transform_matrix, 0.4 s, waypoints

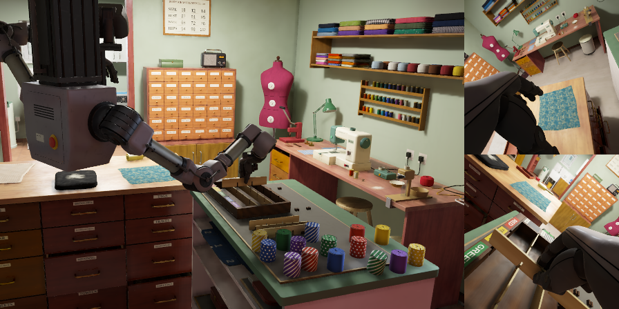R 640 -242 1004, 3 9 -100, 41 91 9, 0, tips 15 42 124, 21 55 125, 5 53 125, -12 43 56, -28 40 51. L 416 414 1378, 0 0 -100, -100 0 0, 96, tips 15 12 123, 26 -105 124, 5 -106 125, -16 -106 122, -40 -102 103. Base. Camera -741 -1307 1545, 75 62 -24, 64 -77 3
right matrix: -0.912 0.409 0.028 0.640 0.410 0.908 0.086 -0.242 0.010 0.090 -0.996 1.004; gripper: 0.000; thumb: 0.015 0.042 0.124; index: 0.021 0.055 0.125; middle: 0.005 0.053 0.125; ring: -0.012 0.043 0.056; little: -0.028 0.040 0.051
left matrix: 0.000 -1.000 -0.001 0.416 -1.000 0.000 0.002 0.414 -0.002 0.001 -1.000 1.378; gripper: 0.096; thumb: 0.015 0.012 0.123; index: 0.026 -0.105 0.124; middle: 0.005 -0.106 0.125; ring: -0.016 -0.106 0.122; little: -0.040 -0.102 0.103
base: 0.000 0.000 0.000

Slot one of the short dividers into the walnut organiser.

right matrix: -0.935 0.353 0.027 0.679 0.354 0.931 0.087 -0.171 0.005 0.091 -0.996 0.995; thumb: 0.020 0.077 0.105; index: 0.020 0.038 0.117; middle: 0.005 0.035 0.115; little: -0.027 0.040 0.051
left matrix: 0.000 -1.000 0.000 0.416 -1.000 0.000 0.000 0.414 0.000 0.000 -1.000 1.378
